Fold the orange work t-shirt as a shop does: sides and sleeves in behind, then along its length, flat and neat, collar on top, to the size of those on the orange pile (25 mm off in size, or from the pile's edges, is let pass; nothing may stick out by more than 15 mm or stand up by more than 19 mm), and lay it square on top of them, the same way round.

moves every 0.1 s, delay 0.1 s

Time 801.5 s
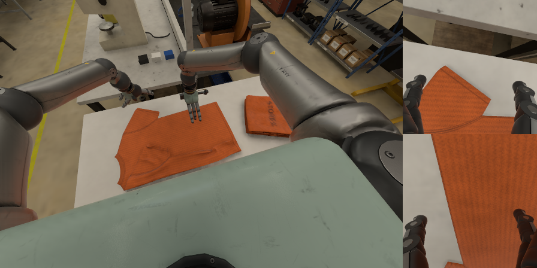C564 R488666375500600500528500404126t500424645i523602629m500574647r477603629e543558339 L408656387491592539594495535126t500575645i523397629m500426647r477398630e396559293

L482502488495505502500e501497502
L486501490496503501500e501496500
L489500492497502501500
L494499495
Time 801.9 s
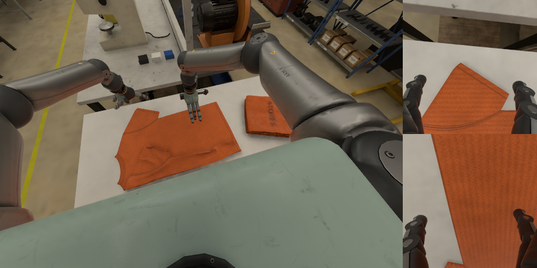C564 R488666375500600500528500404126t500424645i523602629m500574647r477603629e543558339 L400657383491594533596499529126t500575645i523397629m500426647r477398630e394556292

hold
hold
hold
hold
hold
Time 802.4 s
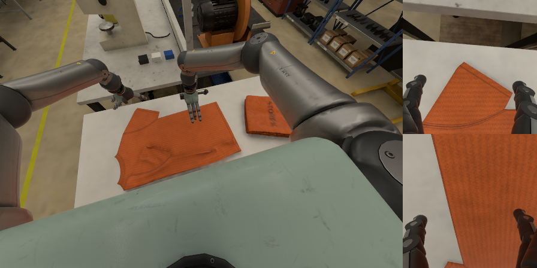C564 R488666375500600500528500404126t500424645i523602629m500574647r477603629e543558339 L399657382491594533596500528126t500575645i523397629m500426647r477398630e394556292

hold
L501498498
hold
L501498499
hold
Rt500501500m500499500 Lt500499500m500501500
R503499500500497500500t500505500m500496500 L501500499t500495500m500504500
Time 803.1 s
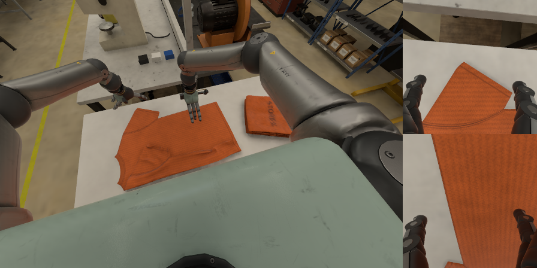C564 R488666375500600500528500404126t500424645i523602629m500574647r477603629e543558339 L399657382491594533596500528126t500575645i523397629m500426647r477398630e394555292

R505498502500494500500t500508500m500493500 L501501499t500492500m500508500
R507498504501492500500t500510500m500491500 L501502499t500490500m500510500
R508498504501491500500t500511500m500490500 L500502499t500489500m500510500
R509498504501490500500t500509500m500489500 L500502499t500491500m500510500
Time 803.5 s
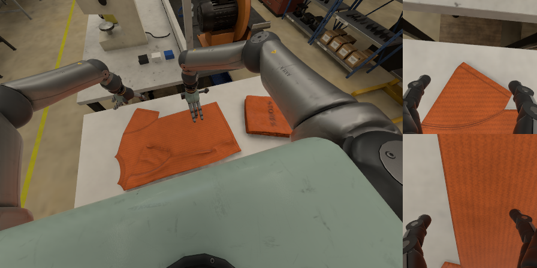C564 R490666377500600500536500407116t500432645i523602629m500566647r477603629e544558339 L399658382491594533596500528116t500568645i523397629m500434647r477398630e394556292

R509498504501489500500t500507499m500490499 L501502499t500493499m500510499
R509498505501489500500t500506499m500490499 L501503499t500494499m500510499
R509498505500489500500t500506500m500490500 L500503499t500494500m500510500
R510498505500488500500t500507500m500489500 L500503499t500493500m500510500
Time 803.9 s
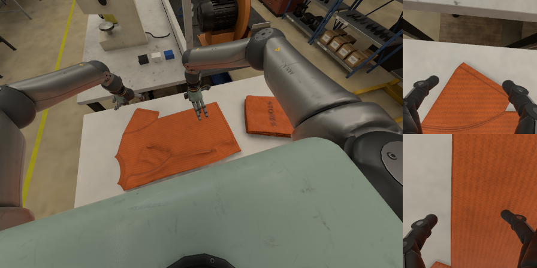C564 R493665379500600502550502414094t500442645i523602629m500553646r477603629e546556340 L399660382491594533596500528094t500558645i523397629m500447647r477398630e395557292

R510498505501487500500t500508500m500488500 L501503499t500492500m500511500
R510499505501487500500t500509500m500488500 L501503499t500491500m500512500
R510499506501486499500t500509500m500488500 L501503500t500491500m500512500
R510498507501486499500t500508500m500488500 L500504500t500492500m500512500
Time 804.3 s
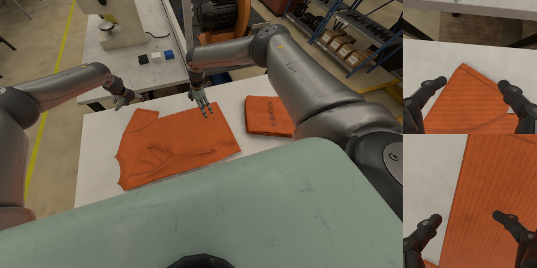C564 R498665382500600502568502427070t500450645i523602629m500538647r477603629e548554340 L399662383491594533596500528071t500550645i523397629m500461647r477398630e396559293

R510498506501486500500t500508500m500488500 L500504499t500492500m500512500
R511499506501486500500t500508500m500495500 L500503499t500492500m500505500
R512499506501486500500t500509500m500496500 L501503499t500491500m500505500
R511498506501486500500t500511500m500498500 L501504499t500490500
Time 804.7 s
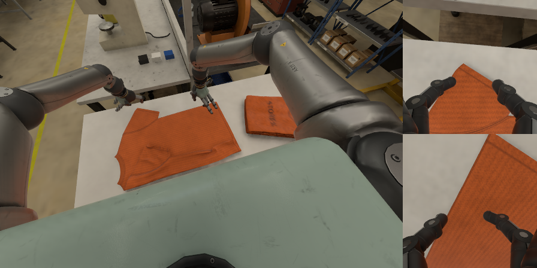C564 R501665385500600503580502441052t500458645i523602629m500527647r477603629e550552340 L399663383491594533596500528052t500542645i523397629m500472647r477398630e397560293

R511499506501486500500t500512500 L500504499t500488500
R510499506501486500500t500502499m500496499e502503500 L500504500t500498499m500504499
R511499505502486500500t500509497i500497503m500484495r500496503e505504501 L500503500t500491498i500502502m500516495r500502501
R511500505502485499500t500503500i500501500m500500501r500500501e505505499 L501503499500500501500t500498500i500500501m500499500r500500499
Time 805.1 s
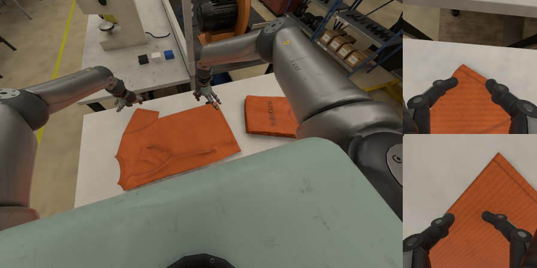C564 R506665388499600504591503459039t500468645i523602629m500525646r477603629e552551341 L399666383491594533596500528039t500532645i523397629m500475647r477398630e398561294

R510501505501486499500t500504500m500504501e501508500 L500503499t500496500m500496501r500499499
R510501505501486499500t500502501 L500504499t500498501
R509501505501487499500 L500503500
R509503504501487499500 L500504498i500498498
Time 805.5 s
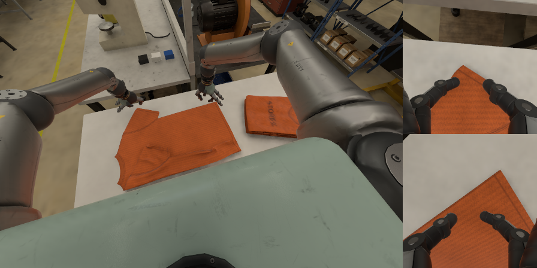C564 R510665391499600506598503480034t500472644i523602630m500524646r477602630e555552340 L398667384490594533596500528034t500528645i523398630m500476646r477397629e399563294

R509504505501487500500e502510499 L500503499t500499500i500498498
R509505504501487500500 L500503499
R510506504501488499500 L501503499
R508505504501489499500 L501502499
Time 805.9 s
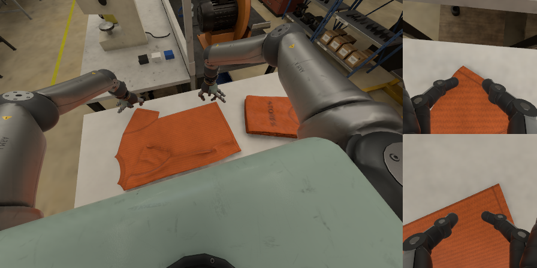C564 R514668394498600507600502502034t500473645i523602630m500525646r477602629e557554340 L398670384490594533596500528034t500527645i523399631m500475646r477397629e401565295

R507505503501489499500e499510498 L500502499i500497497
R507505502501489500500 L500503499
R508505502501490500500 L500503499
R507504503501491499500
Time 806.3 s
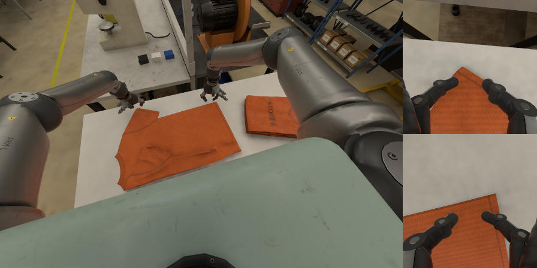C564 R518670396498600507598501519034t500473645i523602630m500525646r477602629e559556340 L398671385490594533596500528034t500527645i523399631m500475646r477397629e402566295

R505504502501492499500 L500501498
R503502500501495500500 L500501498
hold
hold
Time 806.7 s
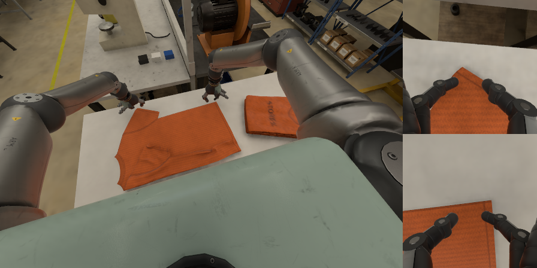C564 R519672397497600508596500528034t500473645i523602630m500525646r477602629e559557340 L398672385490594533596500528034t500527645i523399631m500475646r477397629e403566295

hold
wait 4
R501501499 L499500497
R502504499500500499500 L499503497
R503505499 L498505496
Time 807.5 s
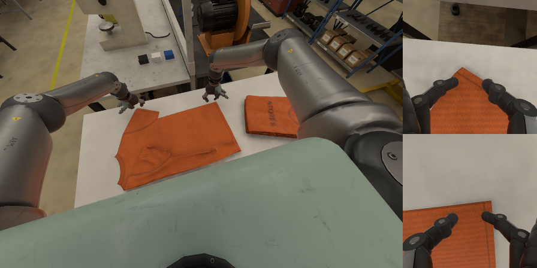C564 R519673397498600508596500528034t500473645i523602630m500525646r477602629e558557340 L398673384490594533596500528034t500527645i523399631m500475646r477397629e403567295

R503505499501500498500 L498505497
R503505499501500498500 L498505497
R502506498 L500506497
R502506499500500499500 L500506497
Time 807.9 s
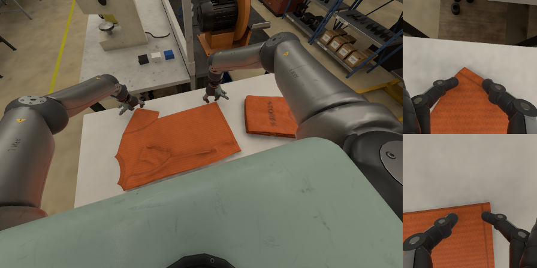C564 R520675397500600509596498528034t500473645i523602630m500525646r477602629e557559340 L397675384490594533596500528034t500527645i523399631m500475646r477397629e403568295

R501507499 L500506498
R500506499501500499500e494514497 L500506498
R500506498 L501506498
R502506498 L501504498
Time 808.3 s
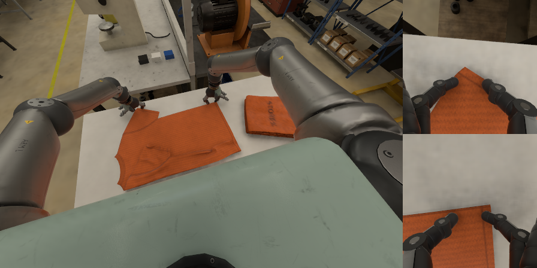C564 R521679397501600509596496528034t500473645i523602630m500525646r477602629e555563339 L397679384490594533596501528034t500527645i523399631m500475646r477397629e406571295

R500504499 L501503498
hold
L500501498
L500501498
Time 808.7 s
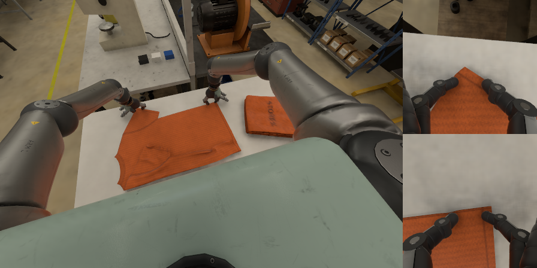C563 R521680398501600510596496528034t500474645i523602630m500525646r477602629e554564339 L397680384490594533596500528034t500527645i523399631m500475646r477397629e406572296

hold
Rt500501500m500499500 Lt500499500i500498498m500501500
R499501498t500504500m500496500 Lt500496500m500504500
R498501497
R498501497t500504500m500496500 Lt500496500m500504500
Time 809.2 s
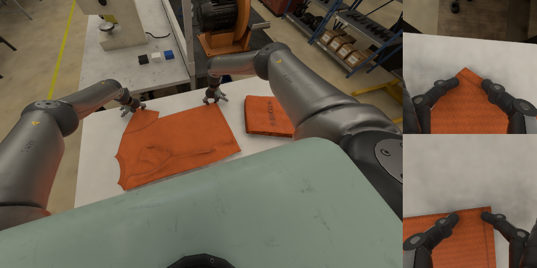C563 R520680398501600510596496528030t500475644i523602630m500523646r477602629e554564339 L397680384490594533596500528030t500525645i523400631m500477646r477397629e406572296

R498500497t500504500m500496500 Lt500496500m500504500
R498500498m500496500 Lt500496500m500504500
R498500498t500504500m500496500 Lt500496500m500504500
R498500497t500503501m500496500 Lt500496500m500504500
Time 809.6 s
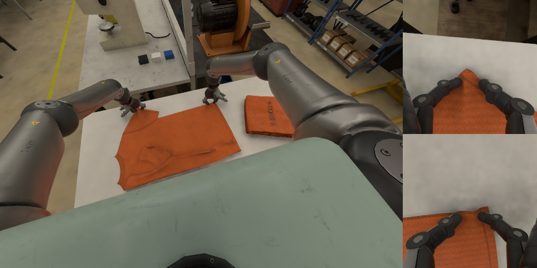C564 R519680397501600510596496528021t500480644i523602630m500519646r477602629e554564339 L397680384490594533596500528022t500521644i523400632m500482646r477397629e406572296

R497500497t500503501m500496500 Lm500504500
R497500497t500503500m500496500 Lt500496500m500504500
R497500497t500504500m500496500 Lm500504500
Rt500504500m500496500 Lt500497500m500505500
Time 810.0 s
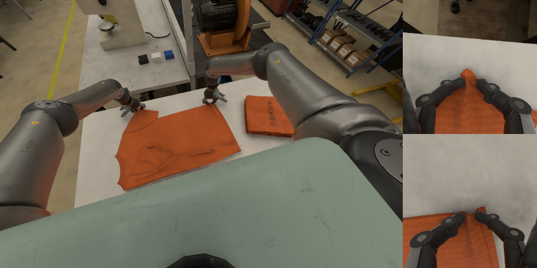C564 R518680397501600510596496528013t500484644i523602630m500514646r477602629e553564339 L397680384490594533596500528014t500518644i523400632m500486646r477397629e406572296

R498500498m500496500 Lt500497501m500505500
Rt500503501m500496501 Lt500497501m500505500
Rt500503500m500496500 Lt500496501m500505500
Rt500504501m500495500 Lt500495500m500505500
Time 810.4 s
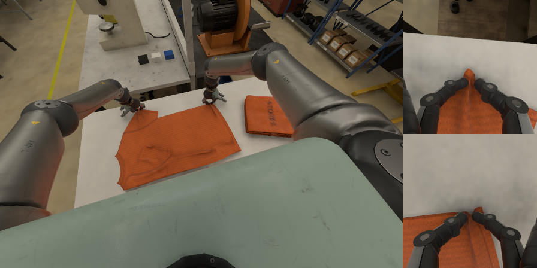C563 R517680396501600510596496528004t500488645i523602630m500510647r477602629e552564339 L397680384490594533596500528005t500514645i523400632m500491647r477397629e406572296

Rt500504500m500495500 Lt500495500m500505500
Rt500504500m500495500 Lt500495500m500505500
Rt500506500m500498500 Lt500495500m500506500
Lt500497499m500506498
Rt500505498i500500499m500492497 Lt500491496i500500499m500514493r500504503
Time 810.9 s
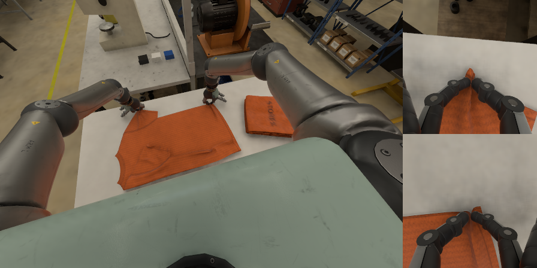C563 R517680397501600510596496528001t500490646i523602630m500509648r477602629e552564339 L397680384490594533596500528000t500511646i523400632m500494648r477397629e406572296

Rt500509495i500498502m500483493r500496503 Lt500486493i500503503m500522488r500506505
Rt500514492i500495504m500476488r500494505 Lt500484493i500506505m500523488r500506505
R501500498i500494505m500476488r500494505 L500500497i500506505r500506505
R501497497500500501500i500493505r500494505 L500494495i500506504r500506505
